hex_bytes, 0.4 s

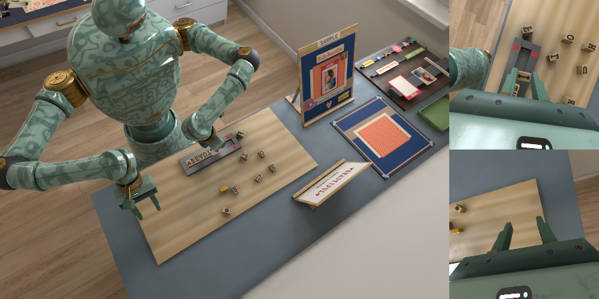R -218 781 188, 23 90 -38, -87 0 -50, 50. L 5 813 464, 34 90 26, 62 -1 -78, 29. Base. Camera 913, 3 88 47, 100 -3 0

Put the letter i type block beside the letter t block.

8008008008008008008BF6D077D8C776D7F9947D35800800800
